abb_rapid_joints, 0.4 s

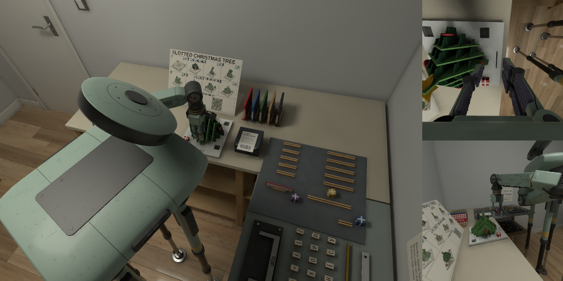R joints -101 105 63 138 60 96 27, 478 129 141, 0 0 -100, -93 -36 0, 38. Torso joints 606. Base. Camera -85 -498 1097, 45 45 -77, 63 -77 -9
MoveAbsJ [-101.0,105.0,63.2,137.7,60.4,95.9,27.2], vmax, fine, tool0;
g_MoveTo 38.4;
Set_torso [605.7];
Set_base [0.0,0.0,0.0];

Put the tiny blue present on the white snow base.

MoveAbsJ [-85.0,111.0,61.3,139.4,54.9,90.9,8.6], vmax, fine, tool0;
Set_torso [606.6];
Set_base [0.2,0.0,0.0];
